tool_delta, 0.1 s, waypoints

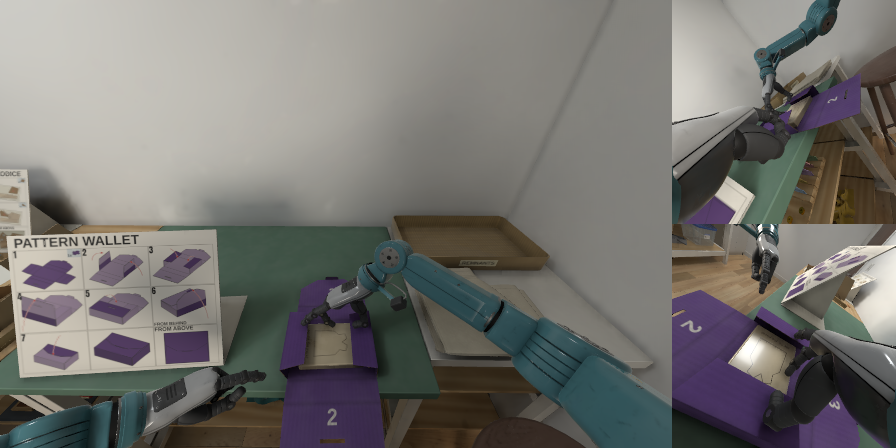R 16 498 321, 0 99 -16, -100 1 9, 74, tips 16 17 107, 27 138 102, 4 73 124. L -193 503 175, 37 90 22, -67 42 -61, 0, tips 32 -78 94, 28 -110 121, 5 -41 64. Base. Camera 1384, 0 54 84, 100 0 0

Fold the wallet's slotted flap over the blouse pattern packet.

R500499502499500500501t500500500i500499501m501500502 L508523501505500505500t500500500i500500500m500500500 B500500500
